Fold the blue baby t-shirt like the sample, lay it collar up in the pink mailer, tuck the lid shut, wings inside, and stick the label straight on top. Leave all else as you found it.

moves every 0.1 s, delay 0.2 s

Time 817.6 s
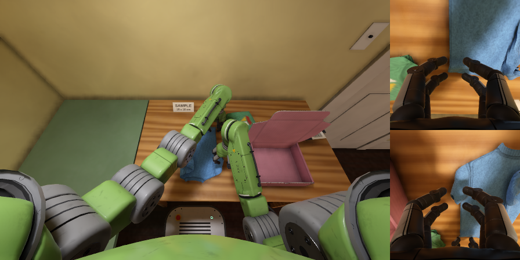C558 R534672315500600500400500501029t518477646i518522647m482523647r482477647e547629242 L528676364500600499400500501029t518522647i518478647m482477647r482522646e485609300 E500557

hold
hold
hold
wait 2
L498499500
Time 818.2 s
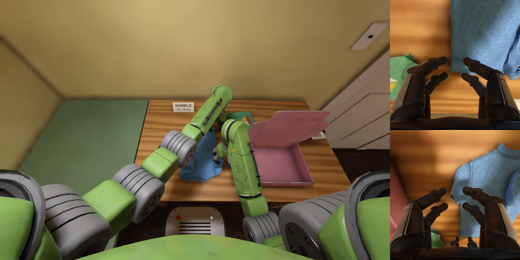C558 R534672315500600500400500501029t518477646i518522647m482523647r482477647e547629242 L528676364500600500400500501029t518522647i518478647m482477647r482522646e485609299 E500557

hold
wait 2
R500502499 L499501498
R499505498 L499502498
R499508498 L499504498
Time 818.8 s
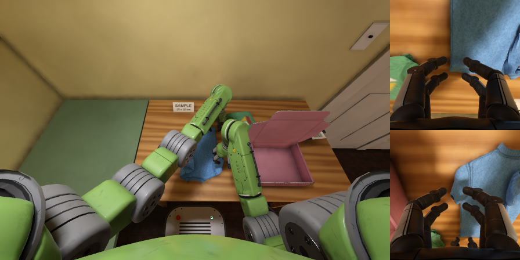C558 R534672315500600500400500501029t518477646i518522647m482523647r482477647e547629242 L527676364500600500400500501029t518522647i518478647m482477647r482522646e485609300 E500557

R499510499 L499506498
R499511499 L498507498
R499511499 L498507499
R499511498e501500498 L499508499
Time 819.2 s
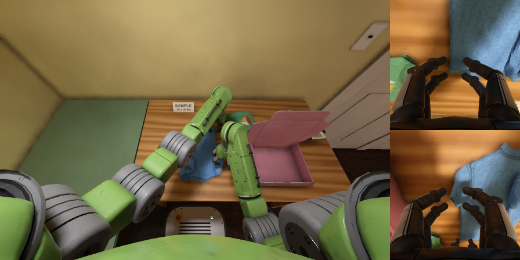C558 R534677315500600500400500501029t518477646i518522647m482523647r482477647e548631241 L527679364500600500400500501029t518522647i518478647m482477647r482522646e485610299 E500557

R499511498e501500498 L499508499
R499511499e500504498 L499508498e500501501
R499512499 L499509498
R499509499 L499507499
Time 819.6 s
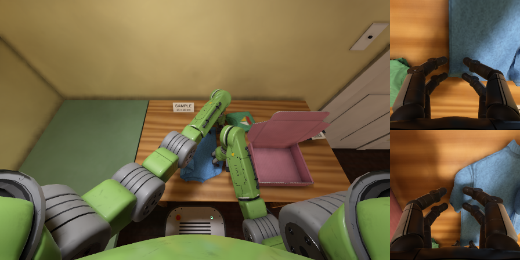C558 R533681315500600500400500501029t518477646i518522647m482523647r482477647e548633240 L527682364500600500400500501029t518522647i518478647m482477647r482522646e485611300 E500557

R499506499 L499505499
hold
R500502499 L499501499
hold
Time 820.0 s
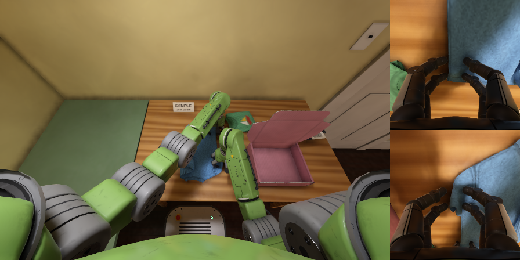C558 R533684315500600500400500501029t518477646i518522647m482522646r482477647e548634240 L527685364500600500400500501029t518522647i518478647m482477647r482522646e486611300 E500557

hold
R499502499t500502500i500497500m500499501r500503500 L498501499t500497500i500503500m500503500r500498500
R498502499t500504500i500495500m500497501r500506500 L497501499t500495500i500506500m500505500r500496500
R497502499t500504500i500495500m500497501 L496501499
R496502499t500504500i500495500m500497501r500506500 L496501499t500495500i500506500m500505500r500496501
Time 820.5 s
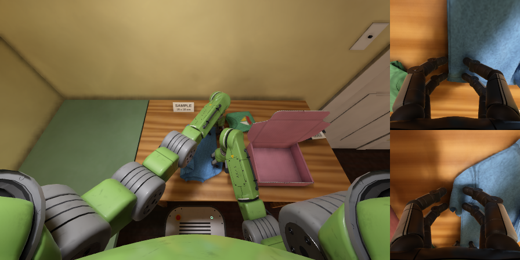C558 R533684315500600501400500501027t518478646i518521647m482521646r482478647e548634240 L527685364500600500400500501026t518521647i518479647m482478647r482521646e485611300 E500557

R497502499t500504500i500495500m500497501r500506500 L496501499t500495500i500506500m500505500r500496501
R497501499t500504500i500495500m500498501r500506500 L496501499t500496500i500506500m500505500r500496500
R497501499t500504500i500495500m500498501r500506500 L496501499t500496500i500506500m500505500r500495500
R497502499t500504500i500495500m500497501r500506499 L496501499t500496500i500506500m500505500r500496500
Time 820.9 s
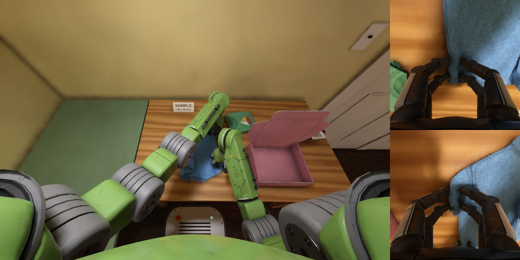C558 R531684315500600501400500501015t518484646i518515647m482515645r482486647e548634241 L525685364500600500400500501012t518514646i518487647m482485647r482515646e484612300 E500557

R497502499t500504500i500495500r500506499 L496501499t500496501i500506500m500505500r500496501
R497501499t500504500i500495500m500498501r500506500 L496501499t500496501i500506500m500506500r500496501
Rt500504500i500495500m500498501r500505500 Lt500495500i500507499m500506499r500496500
Rt500505500i500495500m500498501r500506500 Lt500494500i500508499m500507499r500494500
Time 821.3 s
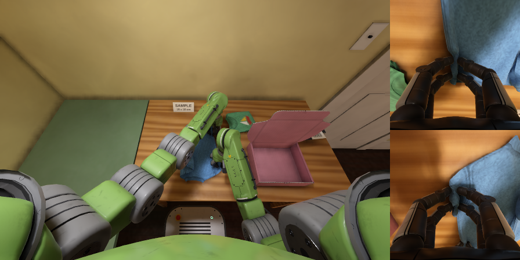C558 R530684315500600501400500501006t518488646i518510647m482511645r482490647e548634241 L524685364500600500400500501003t518510647i518491648m482488647r482511647e483612299 E500557

R499502499t500505500i500494500m500497501r500508499 Lt500496499i500506498m500507499r500494499
Rt500506500i500493499m500496501 Lt500498499i500504498m500507499r500493499
Rt500505499i500495499r500504498 Lm500508499r500497499
Rt500509496i500488495m500492497r500514494 L499502499t500491496i500514494m500512494r500489495
